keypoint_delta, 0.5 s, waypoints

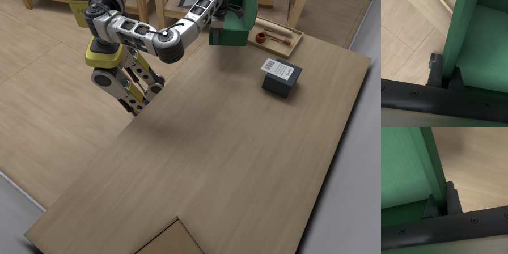R 102 673 861, 0 100 0, -8 0 -100, 10. L 152 671 1130, 1 100 0, -5 0 -100, 9. Base. Camera 1696, 0 84 54, 100 0 0

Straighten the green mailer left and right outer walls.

R499500500501500496502499505 L500500500500500504499500495 B515498342
